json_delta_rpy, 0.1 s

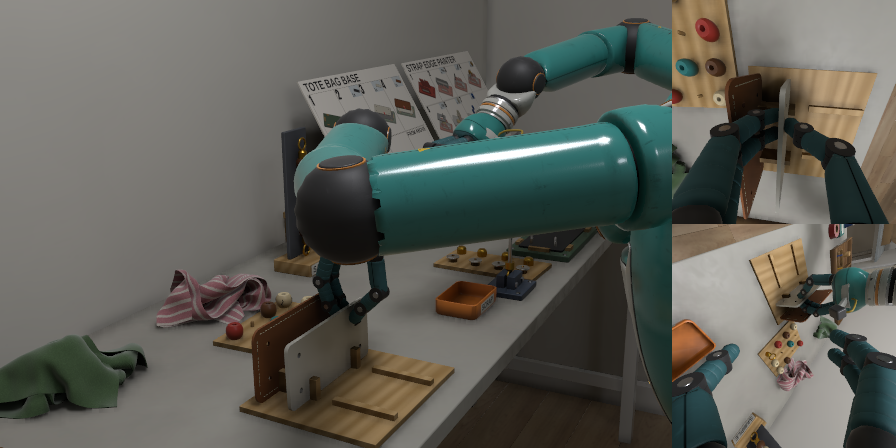R 430 -55 195, 28 68 -68, 28 62 73, 100, tips 0 -59 145, 12 58 147, -12 58 147. L 474 143 85, 10 -1 -100, -99 3 -10, 0, tips 0 7 145, 12 -10 146, -12 -10 146. Base. Camera -17 1016 484, 49 -83 -27, -87 -50 -3

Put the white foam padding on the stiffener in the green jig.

{"left": {"position": {"x": 0.0, "y": 0.1, "z": 7.8}}}
